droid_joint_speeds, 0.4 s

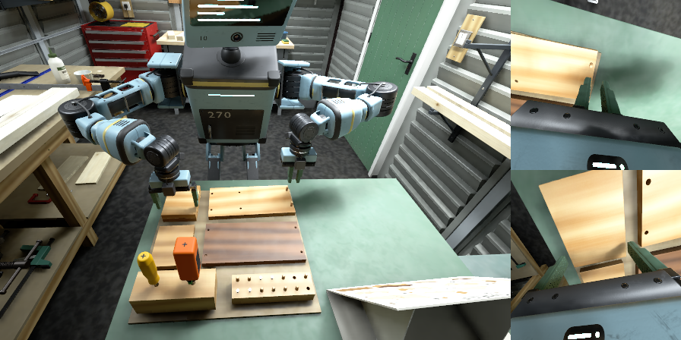R joints 113 43 -91 109 -94 84 -114, 482 -178 868, 0 5 -100, -1 100 5, 110. L joints 129 54 -105 128 -89 81 -107, 401 222 899, 0 0 -100, 0 100 0, 19. Torso joints 389. Base. Camera 1045 13 1461, -78 8 -63, 7 100 4

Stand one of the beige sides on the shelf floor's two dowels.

[-0.06, 0.02, -0.01, 0.00, -0.04, -0.08, 0.00, 0.00, 0.00, 0.00, 0.00, 0.00, 0.00, 0.00, 0.00, 0.83, 0.000, 0.000, 0.000, 0.000]
